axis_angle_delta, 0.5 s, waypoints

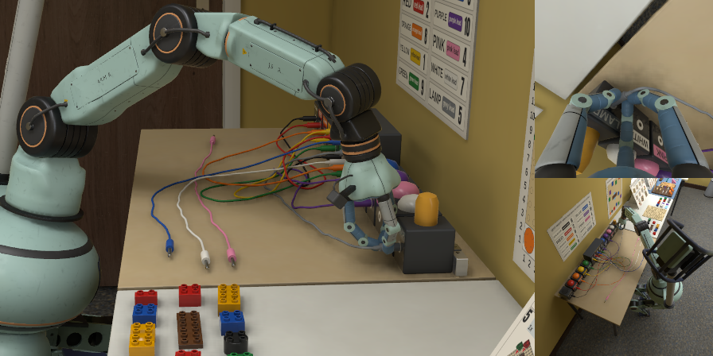R 361 -600 781, 24 -9 -97, 7 99 -8, 7, tips 0 -13 146, 8 10 144, -3 8 143. Base. Camera -372 -1710 1292, 41 86 -29, 90 -43 1

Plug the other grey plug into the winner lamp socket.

position: -0.1 0.1 0.1; rotation: -0.42 -0.91 0.01 2.4; gripper: 0.8; thumb: 0.0 -0.2 0.0; index: 0.2 0.1 0.0; middle: -0.2 0.1 0.0
